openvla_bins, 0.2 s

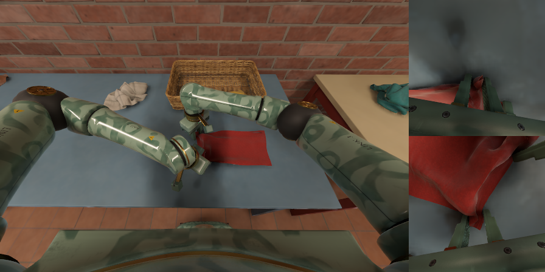R -34 -5 589, 0 56 83, -67 62 -42, 25. L -16 94 518, 24 24 94, -80 -49 33, 21. Base. Head 0 56. Camera 497, 0 -56 -83

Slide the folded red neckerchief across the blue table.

128 128 128 127 128 128 35 128 128 128 128 128 128 30 128 128 128 128 128
